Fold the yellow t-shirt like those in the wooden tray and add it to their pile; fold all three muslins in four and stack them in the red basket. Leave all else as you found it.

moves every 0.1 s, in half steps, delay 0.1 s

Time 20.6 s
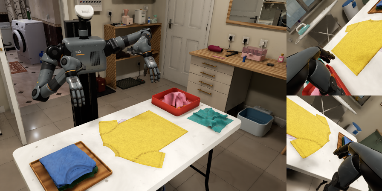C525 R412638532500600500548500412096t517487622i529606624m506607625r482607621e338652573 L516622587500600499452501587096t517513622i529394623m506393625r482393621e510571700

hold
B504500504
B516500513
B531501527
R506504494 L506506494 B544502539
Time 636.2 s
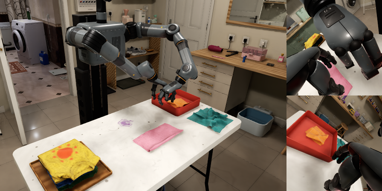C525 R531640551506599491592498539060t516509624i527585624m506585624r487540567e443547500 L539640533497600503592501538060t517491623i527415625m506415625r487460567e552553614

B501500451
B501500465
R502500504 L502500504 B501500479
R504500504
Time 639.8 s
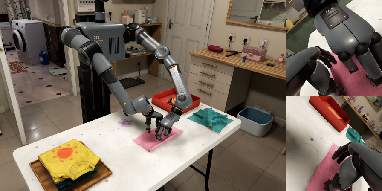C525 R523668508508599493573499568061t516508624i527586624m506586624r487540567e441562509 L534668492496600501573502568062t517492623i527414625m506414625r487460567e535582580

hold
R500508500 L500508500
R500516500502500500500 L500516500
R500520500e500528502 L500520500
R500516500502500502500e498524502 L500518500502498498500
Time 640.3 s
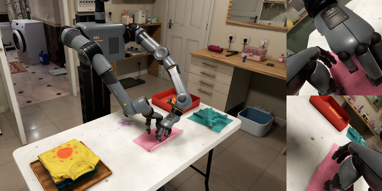C525 R523670508508600494573498568061t516508624i527586624m506586624r487540567e441564509 L535670492496600501573502568062t517492623i527414625m506414625r487460567e534583579

R500512500e496518502 L500514500
R500508500e500512502 L500510500
R500506502e498512500 L500508502
R500506500t501499500e496516498 L498508500
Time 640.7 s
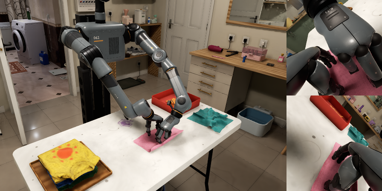C525 R523673508507600495573499568061t516508624i527586624m506586624r487540567e441568509 L535673492497600502573501569062t517492623i527414625m506414625r487460567e531587578

Re496512498 L500506500
R498506500502500502500 L500506500
hold
hold
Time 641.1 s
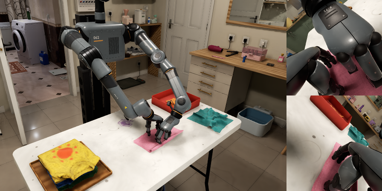C525 R523673508506600495573499568062t516507623i527586624m506586624r487540567e440569509 L534674492497600502573501569062t517493623i527414625m506415624r487460567e529588578

Ri500500501
Rt501501500i500499500 Lt500499501i500501500
Ri500499500m500499500e494510498 Lt501498501
R500508500500500502500t501502500i500498500m500498500 Li500499500
Rt501509500i500496500m500496500r500500499 L500506500502502498500t500492500i500503500m500503500r500500499
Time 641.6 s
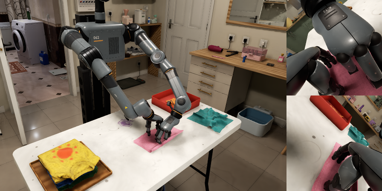C525 R523673508506600495573499568062t516507623i527585625m506586624r487540567e440570509 L535674492497600502573501569061t517492624i527415625m506415624r487460567e529588578

R500506500498500502500t501516499i499492500m500493499r500500497e498510498 Lt501485499i500507500m500507499r500500497
Rt501518499i499491500m500492499e498506498 Lt501478497i499511499m500511498
R498508498500500502500t501511499r500500497 Lt501483497m500510499r500500497
Rt500504500i499493500m500495500r500500497 Lt500491499i499507500m500507500r500500497
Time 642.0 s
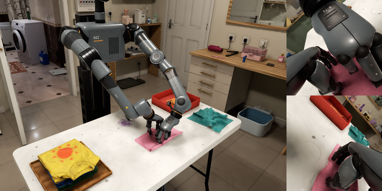C525 R523673508505600495573500568043t517521623i527581624m506579624r487540564e439570509 L535674492498600503573500568043t517481623i526421625m506421623r487460565e528588578

Li500504500m500504501
Rt500496501i500498500m500500501r500500499 Lt500504501i500501500m500500501r500500499
Rt500491501i500503500m500505501r500500503 Lt499511501i500495500m500494501r500500503
Rt500488500i500505500m500508500r500500505e496508500 Lt499516501i501492500m500491501r500500505
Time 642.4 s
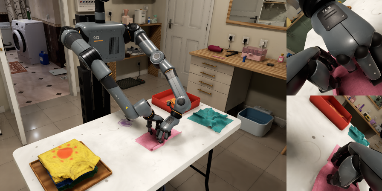C525 R523673508505600495573499568035t517524623i526577624m506575624r487540562e440571509 L534674492497600502573500568029t517472622i526427624m506427624r487460562e528589578

Rt499488500i501506500m500506500 Lt499515501i501492501m500491501
Rt499490500 Lt500512501m500492501
Rt500493500i500505500 Lt500509500m500494501
Ri500505501 Li500499500m500494501
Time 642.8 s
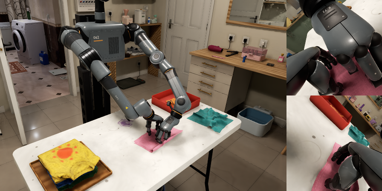C525 R523673508505600495573500568053t517512623i527580624m506582624r487540566e439571509 L534674492498600502573500568052t517487624i527418625m506420624r487460567e528589578

Rt500501500i500501501 Lt500502500i500501500m500497501
Rt500509500i500497500m500497500 Lt500492500i500503500m500501501r500500499
Rt501517499i499493499m500494499r500500497 Lt501483499i500507499m500506499r500500497
Rt501522497i499489499m500491498 Lt501476497i499510499m500510499
